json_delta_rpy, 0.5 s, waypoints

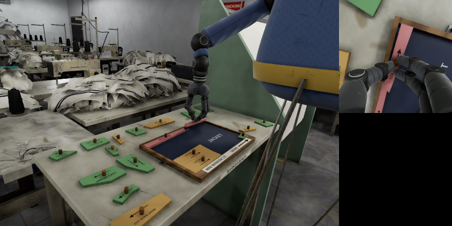R 569 -353 63, -1 0 -100, -99 -17 1, 1, tips 0 -13 177, 15 13 179, -15 8 177. Base. Camera 47 505 427, 59 -73 -33, -76 -64 5

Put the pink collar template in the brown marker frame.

{"arm": {"position": {"x": 0.0, "y": 0.0, "z": -4.6}, "rotation": {"roll": -0.1, "pitch": -0.4, "yaw": 0.0}, "grip": 0.00, "thumb": {"thumb_x": 0.0, "thumb_y": 3.0, "thumb_z": -1.2}, "index": {"index_x": 0.0, "index_y": -5.3, "index_z": -2.1}, "middle": {"middle_x": 0.0, "middle_y": -0.3, "middle_z": -0.2}}}
